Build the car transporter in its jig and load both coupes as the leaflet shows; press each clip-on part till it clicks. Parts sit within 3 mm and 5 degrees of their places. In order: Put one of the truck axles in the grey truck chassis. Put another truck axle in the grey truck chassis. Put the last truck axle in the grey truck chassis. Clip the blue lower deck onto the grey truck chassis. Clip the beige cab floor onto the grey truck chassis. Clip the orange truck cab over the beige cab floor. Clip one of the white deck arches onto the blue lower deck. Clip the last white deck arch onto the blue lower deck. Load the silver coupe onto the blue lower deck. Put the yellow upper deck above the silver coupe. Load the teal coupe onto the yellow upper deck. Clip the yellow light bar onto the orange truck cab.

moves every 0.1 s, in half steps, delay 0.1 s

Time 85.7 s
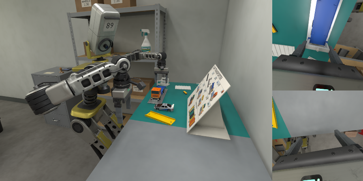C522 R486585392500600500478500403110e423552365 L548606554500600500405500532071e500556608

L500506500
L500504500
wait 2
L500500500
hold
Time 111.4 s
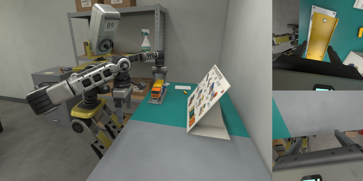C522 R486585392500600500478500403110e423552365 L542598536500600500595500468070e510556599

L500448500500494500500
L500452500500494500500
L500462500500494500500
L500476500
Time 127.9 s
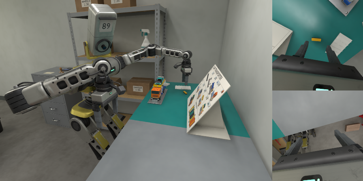C522 R469585385500600500463500407110e403552368 L593607537500600501491499600061e531543573

L504548499
L500528500
hold
hold
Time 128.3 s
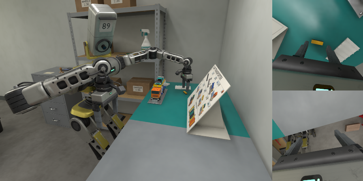C522 R469585385500600500463500407110e403552368 L594616537500600500486500599061e532546572

hold
L502518499
L503536497
L503538497
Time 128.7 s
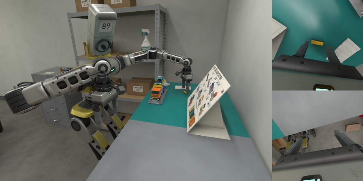C522 R469585385500600500463500407110e403552368 L594618537500600500487500599061e533548571

L502528499
L499516498
hold
L500500500
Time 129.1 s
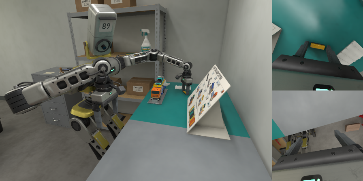C522 R469585385500600500463500407110e403552368 L594624536500600500487500599061e533550571

hold
L500500500500500500460
L500500500500500500460
L500500500500500500460
L500500500500500500490
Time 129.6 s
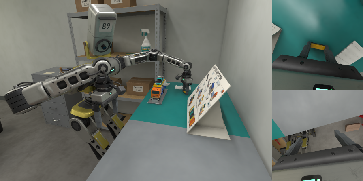C522 R469585385500600500463500407110e403552368 L594624537500600500487500599045e533550571

L500496500500500500490
L500478500500500500490
L499458498500502500500
L492436496500514500500
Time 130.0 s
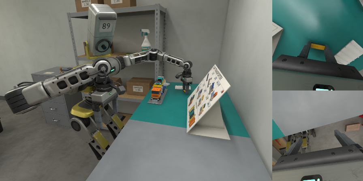C522 R469585385500600500463500407110e403552368 L594619536500600500487500599045e533548571

L480424491500528500500
L457428479500550500500e481462524
L434438466500568500500
L419450460501576502500
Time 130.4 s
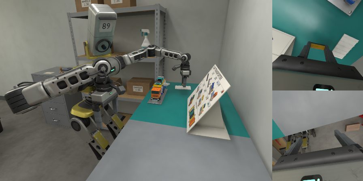C522 R469585385500600500463500407110e403552368 L585603532501600500523500597045e529541577

L413458457500576503500
L412460456500576503500
L412460456500578500500
L412460456500578500500e489480506
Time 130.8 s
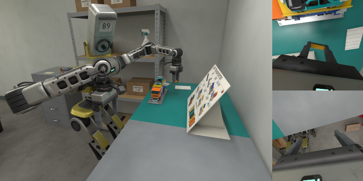C522 R469585385500600500463500407110e403552368 L566594522501600500574499568045e525537582

L412460456500576503500e493480501
L411460454500576503500e496480493
L411462454500578503500e498478488
L411472454501578502500
